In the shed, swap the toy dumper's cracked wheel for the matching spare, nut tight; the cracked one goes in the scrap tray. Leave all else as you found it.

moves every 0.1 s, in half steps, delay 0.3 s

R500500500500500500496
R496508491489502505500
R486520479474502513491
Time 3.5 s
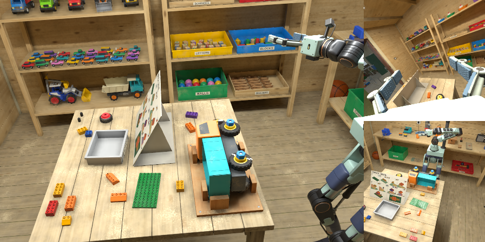C535 R587622551440507580579519558138e694631439

R477530467460504521500
R476540461449510525491
R472546454441514529500
R465554445432520532489
R463554443430524532500e454504499
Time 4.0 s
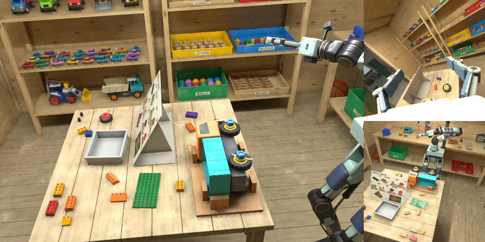C535 R583628545441520578577545546123e693631439

R463556443430528532490
R462556442431534530500
R464556439431540528490
R464556441434544525500
R465556443438546522490e436506514
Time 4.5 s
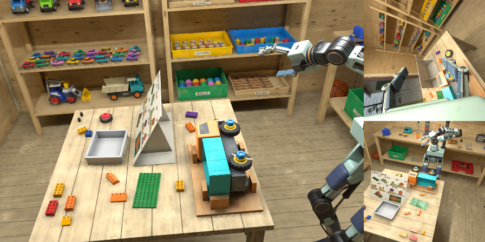C535 R574643529449552568560579484105e681633439

R463554443439550520500e432506517
R462556442440556517490e431504522
R464556441442560515500e431500528
R465554443445562512489e434502531
R466550447446566508500e429502537
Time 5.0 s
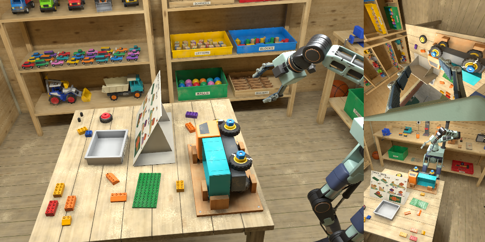C535 R564659513464579550520559421084e663635443

R470546454447570503490e427498546
R469548450452570500500e433502546
R462556440460568496492e437512543
R459560436465566492500e437518543
R463558443466566490496e443506550
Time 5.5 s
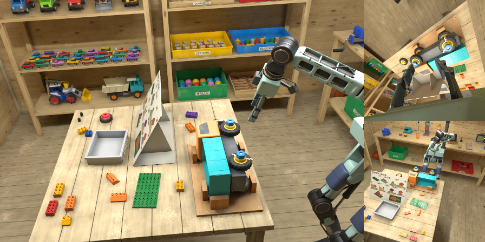C535 R555673498484596523460515410065e643636453

R473542457473554490500e459494548
R482524471482538492500e472492536
R489514482489522497500e485494520
Re496496507
hold
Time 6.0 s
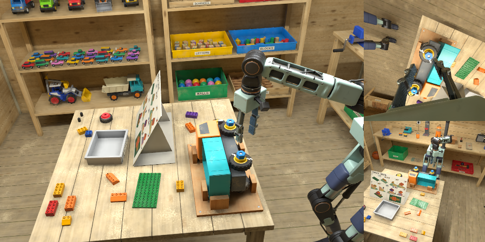C535 R547686484500600502419501441056e630638465

hold
R498504500500500500495
R494520500
R491540498500500500491
R489560497
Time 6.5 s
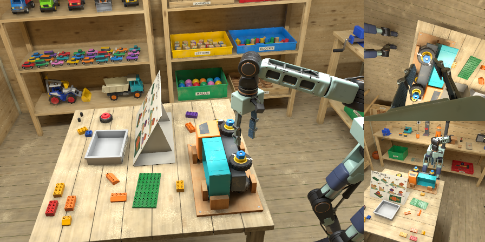C535 R546687483500600500417500444054e629637466

R489570497500498500500
R494560500
R498544500e502524485
R500520500
R500506500
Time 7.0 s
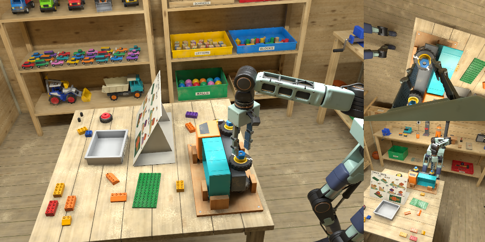C535 R544702482501600500418501443045e628643464

hold
R500500500500500502460
R500500500500500500460
R500500500500500500460
R500500500500500500466
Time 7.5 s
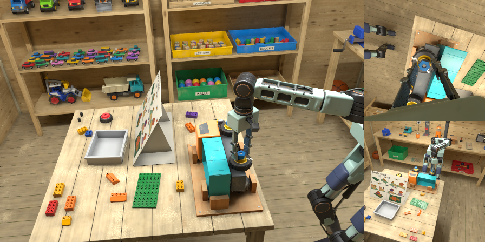C535 R544705482500600500418500443043e628645462

hold
hold
hold
hold
R500500500500454500500
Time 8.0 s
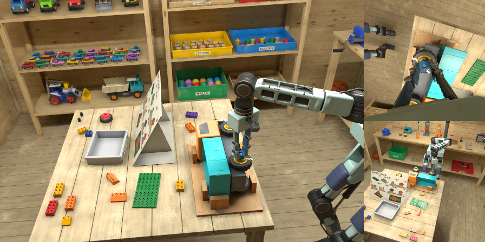C535 R544705482500600500418500443029e628645462

R500500500500410500500e503488503
R500500500500392500500
R500500500500392500500e503488505
R500500500500394500500
R500500500500394500500e503486505
R500500502500392500500
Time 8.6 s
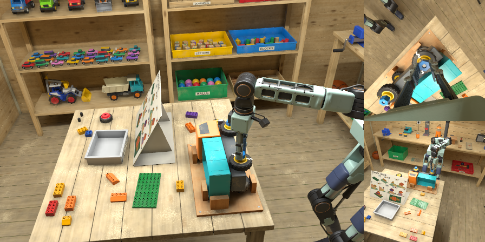C535 R544704482500600500478500403029e629642463

R500500502500394500500e501486506
R500500502500396500500
R499500502500392500500e502486508
R499500502500392500500
R499500502500394500500
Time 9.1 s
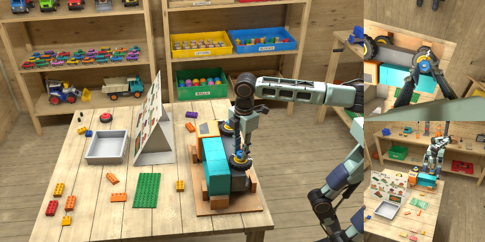C535 R544704482500600500570500429029e630638465

R499500502500392500500e503482512
R499500502500392500500
R498500500500392500500e501486512
R498500500500400500500
R498500500500430500500
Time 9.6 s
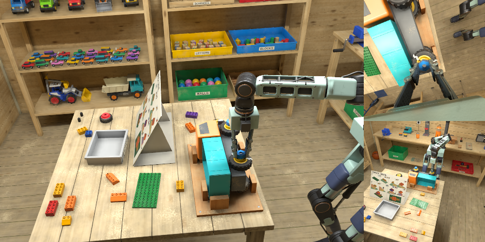C535 R544704482500600500597500523029e630633468

R498500500500466500515
R500500500500488500500
R500500500
hold
R500500500500508500500e499506494
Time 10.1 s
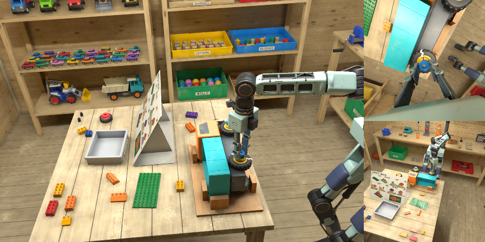C535 R544704482500600500571500570038e631630470

R500500500500544500500e497514488
R500500498500584500500
R500500500500604500500
R500500500500606500500e497518488
R500500500500608500500
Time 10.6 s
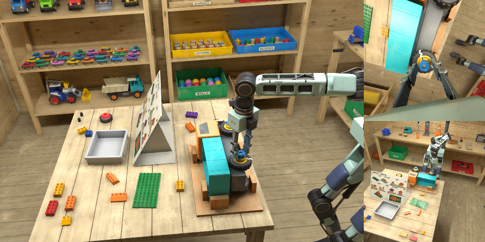C535 R544704482500600500590500543044e630632469

R500502498500606500500e497520488
R500500500500606500500
R502500500500606500500e493520489
R500500500500606500500
R500502500500606500500e496516493
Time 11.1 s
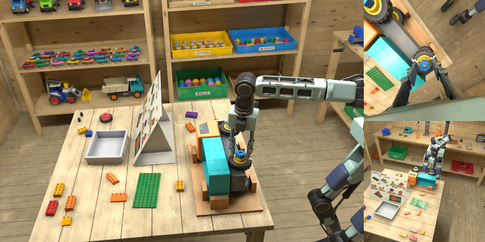C535 R544704482500600501585500447044e630637466

R500500500498606500500
R500500500498608500500e497514495
R500500502500606500500
R500500500500606500500e496518493
R500500500500604500500
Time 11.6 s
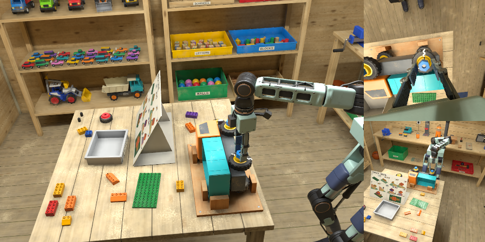C535 R544704482500600500501500400044e629641464

R500500500500608500500e495516495
R500500500500608500500
R500500500500606500500e495514497
R500500498500606500500
R500500500500606500500e495512497
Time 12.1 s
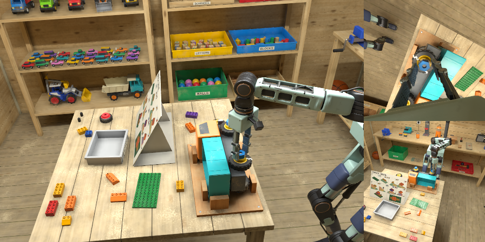C535 R544704482500600500415500447044e628645462

R500500500500604500500
R500502500500606500500e496510499
R500500500500606500500
R500500500500608500500e498510499
R500500500500606500500e497514497
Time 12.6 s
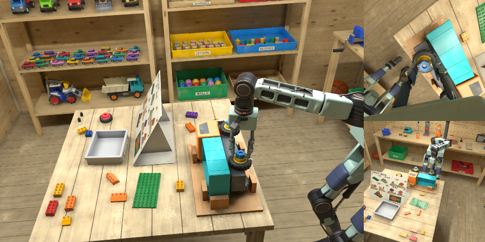C535 R544704482500600500409500542044e627648462

R500500500500600500500
R500500500500560500500
R500500500500522500500
hold
R500500500500500500460
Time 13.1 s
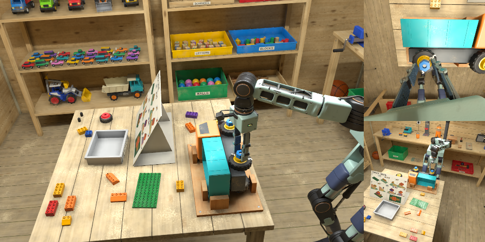C535 R544704482500600500474500597044e627650461

R500500500500500500460
R500500500500500500460
R500500500500498500465
hold
hold
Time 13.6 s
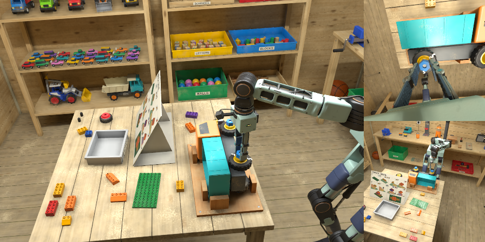C535 R544704482500600500476500597030e627650461

hold
hold
R500500500500456500500e500502500
R500500500500412500500
R500500500500398500500e502492501
R500500500498394500500
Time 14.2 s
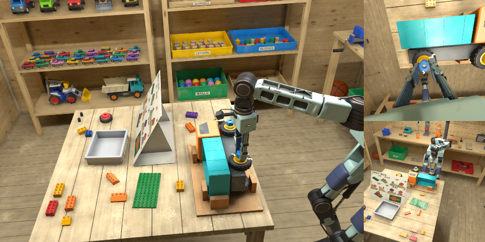C535 R544704482500600500462500592029e627650461

R500500500498396500500e502492501
R500500500500394500500
R500500500500396500500
R500500500498398500500e503488503
R500500500500394500500
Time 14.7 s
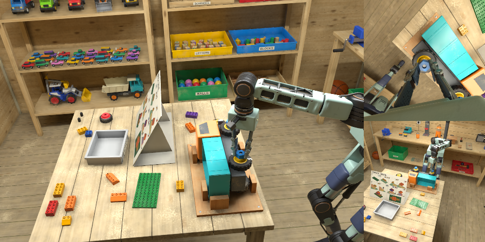C535 R544704482500600500402500519029e628648462

R500500500500394500500e501490504
R500500500500394500500
R500500500500396500500e499488504
R500500500500394498500
R500500500500394500500e503488503
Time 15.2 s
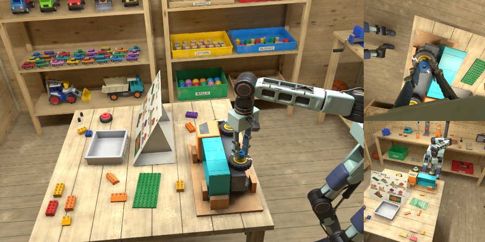C535 R544704482500600501429500429029e629644462

R500500500500394500500
R500500500500394498500e500488508
R500500500500396498500
R500500500500396500500e502486508
R500500500500394500500
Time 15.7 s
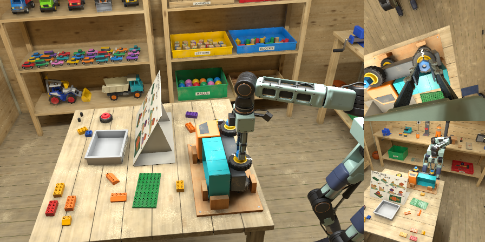C535 R544704482500600500522500402029e629640464

R500500500500396500500e500486508
R500500500500396500500
R500500500500394500500
R500500500500396500500e501486510
R500500500500396500500
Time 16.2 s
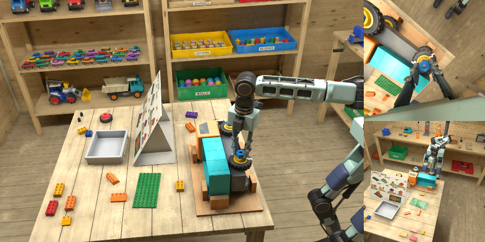C535 R544704482500600500594500465029e630636466

R500500500500396500500e501486510
R500500500500400500500
R500500500500430500500
R500500500500464500515
R500500500500486500500
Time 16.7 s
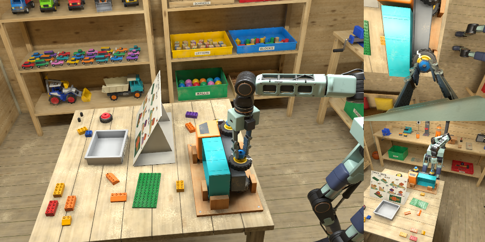C535 R544703482500600500582500558029e630631469

hold
hold
hold
hold
R500500500500544500500e499512490
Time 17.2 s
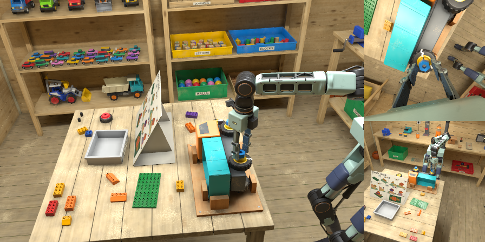C535 R544703482500600500571500570044e630630470

R500500500500590500500
R500502500500604500500
R500500502500606500500e497520486
R500500500500606500500
R500502498500606500500
R500500500500606500500e494518491
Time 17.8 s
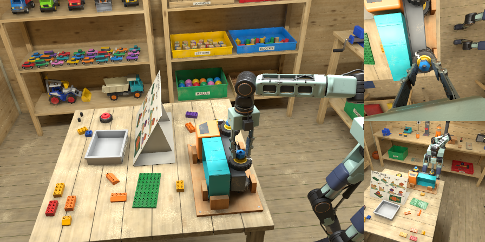C535 R544703483500600500600500504044e630634467

R500500500500604498500
R500500498500606500500e494520491
R500500502500604500500
R500500500500608500500e496518493
R500500500500606500500
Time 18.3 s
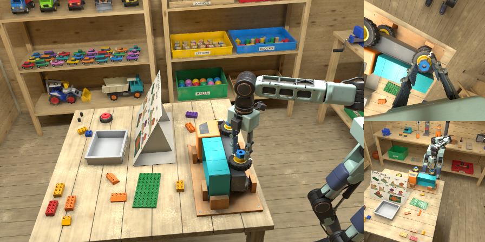C535 R544703482500600500558500418044e629639465

R500502500500608500500e495514495
R500500500500606500500
R500500500500604500500e495516495
R500500500500604500500
R500500500500608500500e497514497
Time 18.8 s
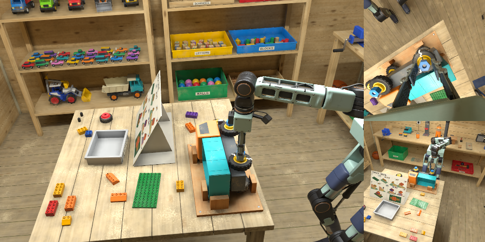C535 R544703482500600500460500408044e629642463

R500500500500606500500
R500500500500606500500e497514497
R500500500498606500500
R500500500500606500500e497512497
R500500500500606500500
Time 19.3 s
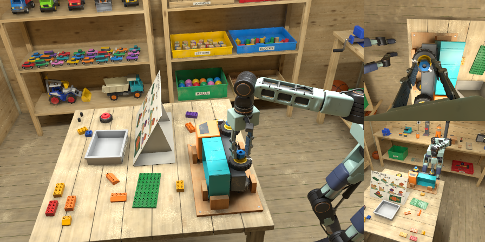C535 R544703482500600500401500484044e628646462

R500502498500604500500e499512496
R500500500500608500500
R500500500500606500500e497514497
R500500500500598500500
R500500500500562500500
